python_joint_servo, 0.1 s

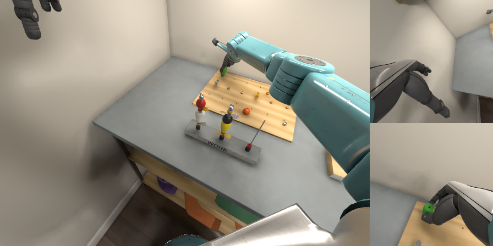R joints 86 28 -80 27 52 -48 79, 752 -438 903, 33 18 -93, 51 -86 2, 15, tips 16 25 125, 15 67 126, 7 44 74. L joints 118 20 -63 94 70 -114 58, 500 92 1245, 3 14 -99, -100 6 -2, 96, tips 15 12 123, 21 -106 124, 4 -106 125. Torso joints 278. Base. Head -19 50. Camera 152 -25 1328, 60 -21 -77, -33 -95 0
right.servo_j([1.503, 0.487, -1.403, 0.476, 0.906, -0.831, 1.377])
right.gripper.move(0.015)
right.move_thumb(0.016, 0.025, 0.125)
right.move_index(0.015, 0.067, 0.126)
right.move_middle(0.007, 0.044, 0.074)
left.servo_j([2.064, 0.340, -1.100, 1.635, 1.224, -1.997, 1.019])
left.gripper.move(0.096)
left.move_thumb(0.015, 0.012, 0.123)
left.move_index(0.021, -0.106, 0.124)
left.move_middle(0.004, -0.106, 0.125)
torso.move(0.278)
base.move(0.000, 0.000, 0.000)
head.move(-0.333, 0.880)

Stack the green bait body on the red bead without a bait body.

right.servo_j([1.516, 0.507, -1.402, 0.515, 0.900, -0.857, 1.388])
right.gripper.move(0.000)
right.move_thumb(0.016, 0.032, 0.123)
right.move_index(0.016, 0.060, 0.124)
right.move_middle(0.007, 0.044, 0.071)
head.move(-0.330, 0.880)
